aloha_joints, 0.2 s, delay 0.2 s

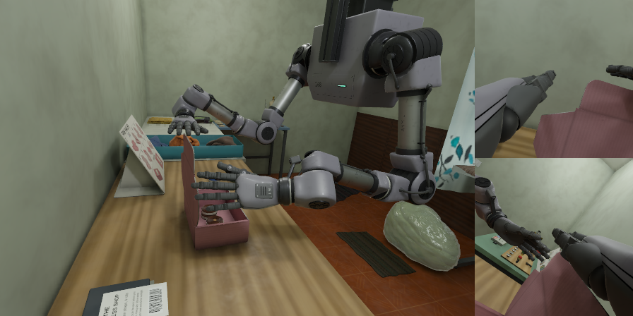R joints 28 -6 93 65 -96 -59, 543 -11 1034, 6 55 -83, 8 83 56, 29, tips 56 104 75, 30 143 97, 5 153 102, -20 144 98, -44 122 85. L joints -14 9 122 53 -35 14, 478 167 986, 42 -79 -46, -90 -27 -36, 30, tips 56 -104 75, 30 -144 97, 5 -153 102, -20 -145 97, -44 -122 85. Torso joints 678. Base. Camera 649 722 1256, -32 -90 -31, -95 31 6
[-0.247, 0.162, 2.126, 0.918, -0.605, 0.246, 0.31, 0.056, -0.104, 0.075, 0.030, -0.144, 0.097, 0.005, -0.153, 0.102, -0.020, -0.145, 0.097, -0.044, -0.122, 0.085, 0.491, -0.103, 1.631, 1.132, -1.668, -1.026, 0.31, 0.056, 0.104, 0.075, 0.030, 0.143, 0.097, 0.005, 0.153, 0.102, -0.020, 0.144, 0.098, -0.044, 0.122, 0.085, 0.678, 0.000, 0.000, 0.000]

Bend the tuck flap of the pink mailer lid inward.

[-0.247, 0.162, 2.127, 0.918, -0.604, 0.247, 0.31, 0.057, -0.103, 0.075, 0.030, -0.144, 0.097, 0.005, -0.153, 0.102, -0.020, -0.144, 0.098, -0.045, -0.122, 0.085, 0.475, -0.103, 1.610, 1.129, -1.654, -1.060, 0.31, 0.056, 0.104, 0.075, 0.031, 0.143, 0.097, 0.005, 0.152, 0.102, -0.020, 0.144, 0.098, -0.045, 0.122, 0.086, 0.678, 0.000, 0.000, 0.000]
